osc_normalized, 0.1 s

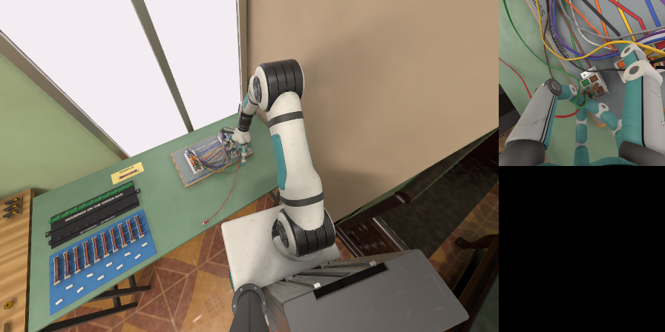R 567 60 55, -22 29 -93, 28 -90 -34, 3, tips 0 -9 132, 88 -29 145, 6 7 133, -7 8 132, -89 -29 145. Base. Camera 9 167 832, 50 -16 -85, -29 -96 0

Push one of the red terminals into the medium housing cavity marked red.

[-0.054, -0.014, 0.090, -0.032, -0.021, 0.002, 1.00, 0.000, 0.000, 0.000, 0.000, 0.000, 0.000, 0.000, 0.000, 0.000, -0.002, -0.006, 0.000, 0.000, 0.000, 0.000, 0.000, 0.000, 0.000]
